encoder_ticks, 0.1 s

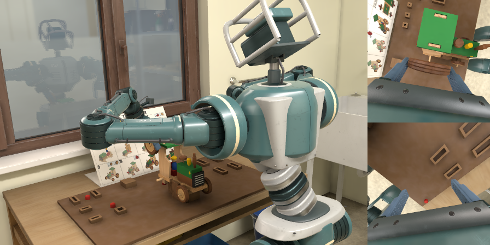R joints 103 48 -104 122 95 -81 12, 378 -169 164, 0 1 -100, 87 -50 0, 102. L joints 94 63 -85 109 109 -76 -45, 440 206 229, 6 -43 -90, -100 -1 -6, 88. Torso joints 352. Base. Camera -710 852 640, 79 -55 -25, -58 -81 -4
3225,2595,860,3431,3133,1123,2181,102,3115,2764,1076,3288,3292,1181,1538,88,352,0,0,2048

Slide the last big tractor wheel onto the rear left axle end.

3226,2595,860,3431,3134,1123,2182,102,3075,2779,1013,3292,3261,1251,1502,78,352,0,0,2048
